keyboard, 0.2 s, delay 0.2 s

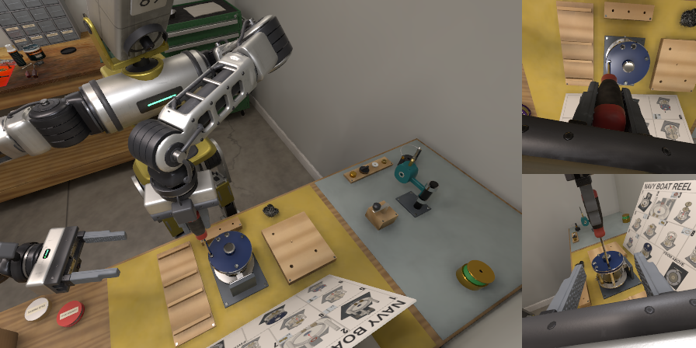R -304 456 209, 97 18 17, 17 0 -98, 66. L -148 434 257, 0 100 0, 96 0 27, 29. Base. Camera 692, -3 75 66, 100 5 0

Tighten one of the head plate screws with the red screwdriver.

L> d1 q24 x29
